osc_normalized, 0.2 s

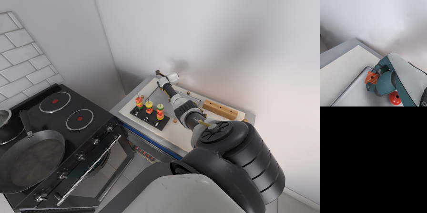R 579 -573 42, 33 21 -92, 53 -85 0, 15, tips 15 25 125, 15 66 126, 7 45 66, -10 42 59, -22 40 54. Base. Head -43 50. Camera 48 -58 688, 47 -43 -77, -68 -73 0

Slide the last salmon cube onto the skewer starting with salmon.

[-0.014, 0.022, 0.121, 0.000, 0.000, 0.000, 1.00, 0.000, 0.000, 0.000, 0.000, 0.000, 0.000, 0.000, 0.000, 0.000, 0.000, 0.000, 0.000, 0.000, 0.000, 0.000, 0.000, 0.000, 0.000, 0.000, 0.000]
